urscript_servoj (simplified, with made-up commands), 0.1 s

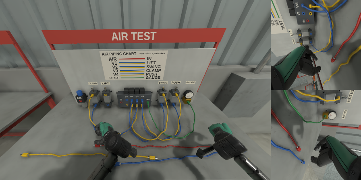R joints -24 43 7 134 -14 -80 7, 363 -453 937, -1 -76 -65, 100 -1 0, 13, tips 15 27 124, 15 66 125, 7 43 74, -10 40 66, -21 39 60. L joints 3 12 -40 127 -52 -105 3, 369 182 944, 0 77 -64, -100 0 0, 13, tips 15 -27 124, 15 -67 125, 6 -43 74, -10 -40 66, -21 -39 60. Torso joints 318. Base. Head 0 30. Camera 116 -12 1395, 84 0 -54, 0 -100 -1
right: servoj([-0.4170, 0.7424, 0.1269, 2.3467, -0.2371, -1.3931, 0.1215])
right: rq_move(221)
right: set_thumb([0.015, 0.027, 0.124])
right: set_index([0.015, 0.066, 0.125])
right: set_middle([0.007, 0.043, 0.074])
right: set_ring([-0.010, 0.040, 0.066])
right: set_little([-0.021, 0.039, 0.060])
left: servoj([0.0584, 0.2156, -0.7023, 2.2097, -0.9030, -1.8346, 0.0448])
left: rq_move(221)
left: set_thumb([0.015, -0.027, 0.124])
left: set_index([0.015, -0.067, 0.125])
left: set_middle([0.006, -0.043, 0.074])
left: set_ring([-0.010, -0.040, 0.066])
left: set_little([-0.021, -0.039, 0.060])
set_torso([0.318])
set_base([0.000, 0.000, 0.0000])
set_head([-0.0010, 0.5196])

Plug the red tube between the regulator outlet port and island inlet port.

right: servoj([-0.4221, 0.7423, 0.1338, 2.3430, -0.2322, -1.3848, 0.1219])
right: set_middle([0.006, 0.043, 0.073])
left: servoj([0.0623, 0.2115, -0.7076, 2.2052, -0.9083, -1.8382, 0.0436])
left: rq_move(222)
left: set_index([0.015, -0.067, 0.126])
left: set_middle([0.006, -0.043, 0.075])
set_base([0.000, 0.001, 0.0000])
set_head([0.0013, 0.5180])
